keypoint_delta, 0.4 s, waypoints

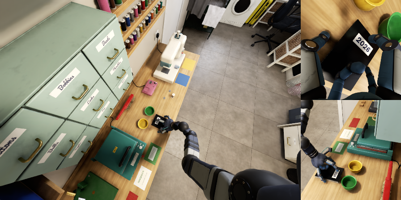R 105 914 161, -47 85 23, 43 0 90, 135, tips 0 -77 146, 66 0 146, 0 74 147, 21 0 94. Base. Camera 929, 0 92 40, 100 0 0

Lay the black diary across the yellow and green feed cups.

R500500500518500538482500461t500522501i500500500m500480502r500500500
